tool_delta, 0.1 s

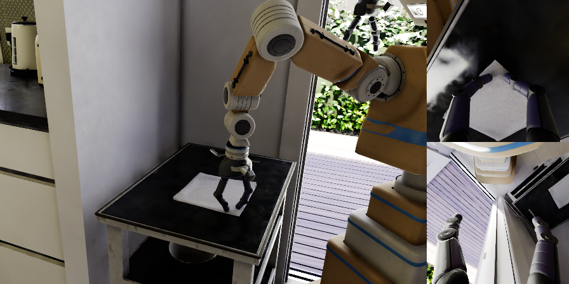R 482 73 1172, 0 100 0, -91 0 -42, 126, tips 0 -74 146, 0 74 147. L 77 485 836, 0 100 0, -91 0 -42, 19, tips 0 18 146, 0 -18 146. Camera 1182, 2 34 94, 100 -5 0

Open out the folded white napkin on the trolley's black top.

R500500500500500500500 L541509503500500500504t500503501i500498502
